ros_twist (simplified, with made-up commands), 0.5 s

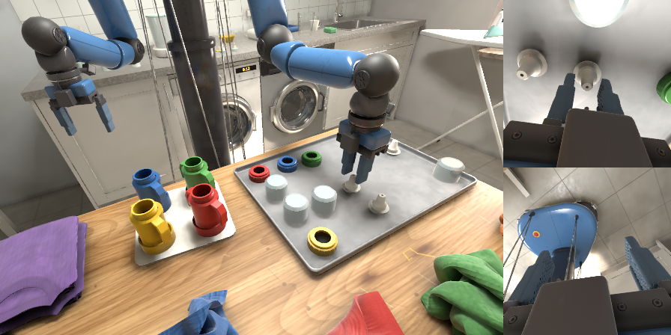R 289 -250 146, 0 0 -100, 0 -100 0, 94. L 480 412 56, -1 0 -100, -91 -42 0, 32. Base. Camera 928 167 423, -81 1 -58, 7 100 -7

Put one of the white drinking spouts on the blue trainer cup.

right_twist: {linear: {x: 0.000, y: 0.000, z: 0.000}, angular: {x: 0.00, y: 0.00, z: 0.00}}
right_gripper: {position: 0.094}
left_twist: {linear: {x: 0.001, y: 0.000, z: -0.021}, angular: {x: 0.01, y: -0.01, z: 0.00}}
left_gripper: {position: 0.000}
cmd_vel: {linear: {x: 0.000, y: 0.000}, angular: {z: 0.000}}
